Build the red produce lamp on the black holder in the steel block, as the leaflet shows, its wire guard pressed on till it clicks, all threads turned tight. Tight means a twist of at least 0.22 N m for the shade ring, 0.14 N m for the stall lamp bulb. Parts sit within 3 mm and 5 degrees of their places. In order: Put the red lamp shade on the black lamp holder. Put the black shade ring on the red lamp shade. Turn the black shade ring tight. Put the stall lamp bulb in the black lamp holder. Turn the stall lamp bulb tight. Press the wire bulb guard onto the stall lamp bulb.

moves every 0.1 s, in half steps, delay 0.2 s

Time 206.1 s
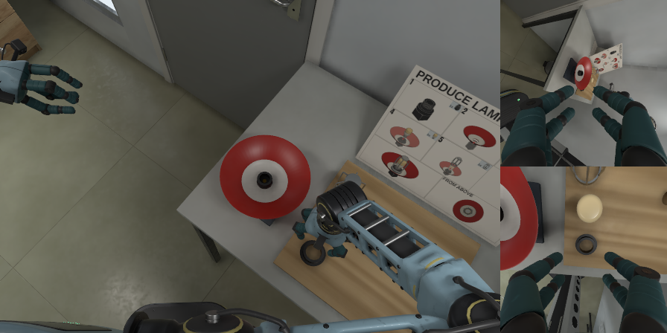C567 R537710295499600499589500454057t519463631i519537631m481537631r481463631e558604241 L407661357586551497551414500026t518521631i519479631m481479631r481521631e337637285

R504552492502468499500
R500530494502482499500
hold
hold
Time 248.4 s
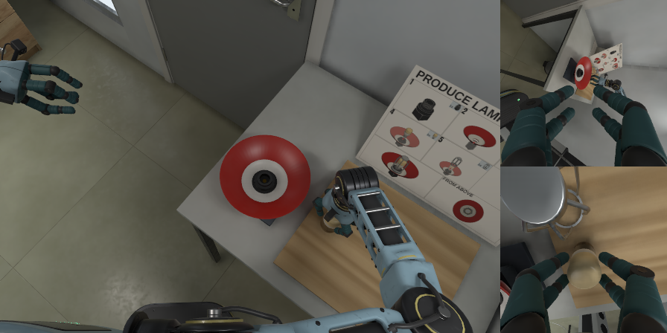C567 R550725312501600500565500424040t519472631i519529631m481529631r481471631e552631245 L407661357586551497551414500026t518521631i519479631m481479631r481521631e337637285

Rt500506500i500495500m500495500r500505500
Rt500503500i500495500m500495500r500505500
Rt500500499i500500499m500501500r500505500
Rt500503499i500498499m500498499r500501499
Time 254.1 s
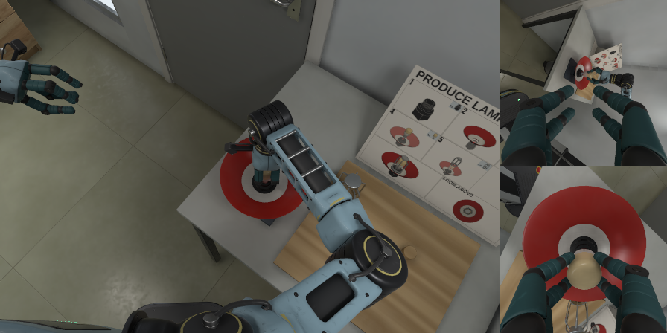C567 R507708336499600501499499600025t519481631i519522631m481522631r481480631e540641267 L407661357586551497551414500026t518521631i519479631m481479631r481521631e337637285

R499500498500594500500i501488497m501488497r501510497
R499500498500624500500t499508498i501488497m501488497r501510497
R500500497500638500500t499509497i501487496m501486495r501512496
R500500497500642500500t499510497i501485495m501484495r501514496e484526493
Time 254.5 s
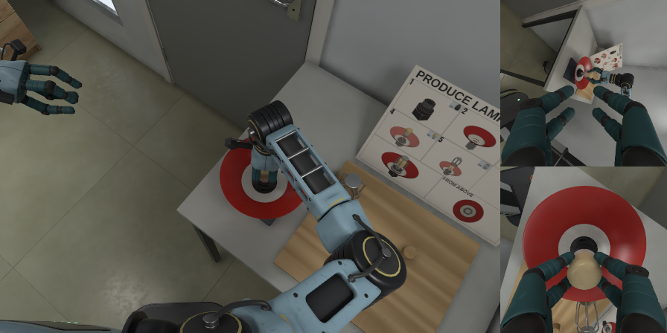C567 R507708336499600501522499598025t519480631i519522631m481522631r481480631e539642267 L407661357586551497551414500026t518521631i519479631m481479631r481521631e337637284

R500502497500644500500t500511497i501483495m501483494r501515495
R499500496500644500500i501484494m501483494r501515494
R499500496502646499500i501484494m501483494r501515494
R499502496502646499500i501484494m501483494r501515494e476530494
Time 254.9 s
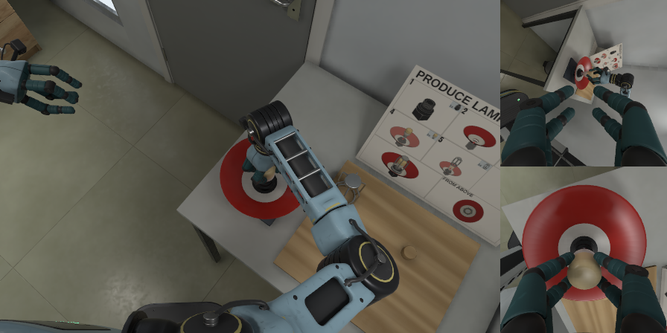C567 R507708336499600501585500553025t519480631i519522631m481522631r481480631e537645265 L407661357586551497551414500026t518521631i519479631m481479631r481521631e337637285

R499502498500644500500i501484494m501483494r501515494
R500500497499644498500i501484494m501483494r501515494
R500500497499644498500t499511496i501484494m501483494r501515494
R499500496499644498500i501484495m501483494r501515495e466532497
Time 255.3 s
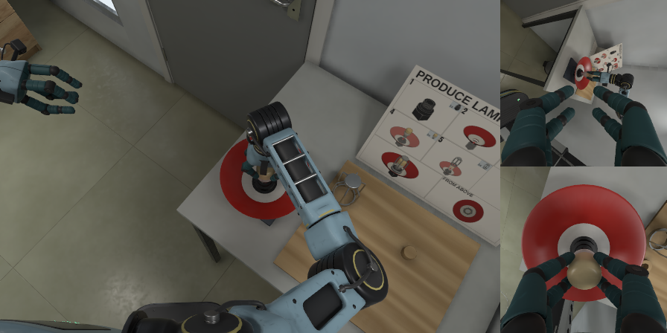C567 R507708336500600501597500474024t519481631i519521631m481522631r481480631e534649264 L407661357586551497551414500026t518521631i519479631m481479631r481521631e337637284

R497502497500644500500i501484495m501483494r501515495
R499500496500644500500i501484495m501483494r501515495e476520499
R500500497499646498500i502484495m501483494r502515495e488508505
R500500497499646498500i502484495m502483494r502515495
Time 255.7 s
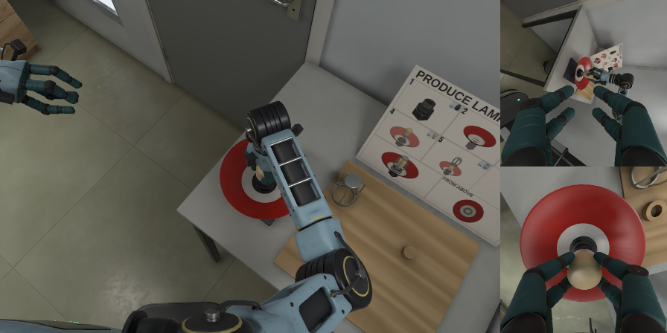C567 R507708336500600500547500412024t519481631i519521631m481522631r481480630e530654263 L407661357586551497551414500026t518521631i519479631m481479631r481521631e337637284

R500500497499644498500i502484495m502483494r502515495e494502505
R499500496500644500500i502484494m502483494r502515495e500496506
R500500497500644500500i502484494m502483494r502515495e500498506
R500500497500644500500i502484494m502483494r502515495e500498506
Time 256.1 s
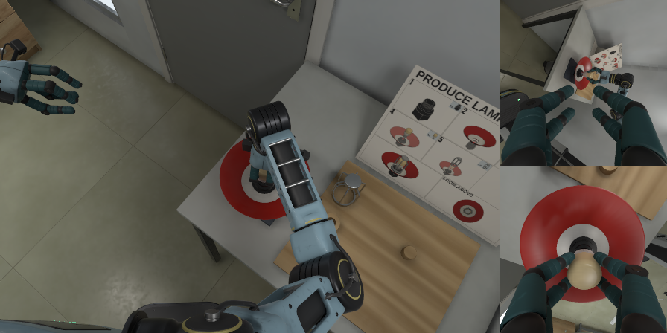C567 R507708336500600500468500405024t519481631i519521631m481522631r481480630e528656262 L407661357586551497551414500026t518521631i519479631m481479631r481521631e337637284

R500500497500644500500i502484495m502483494r502515495e494502505
R499500498500644500500i502484495m502483494r502515495e494502505
R499500498500646500500i502484494m502483494r502515495e495500504
R497500497500646500500i502484494m502483494r502515495
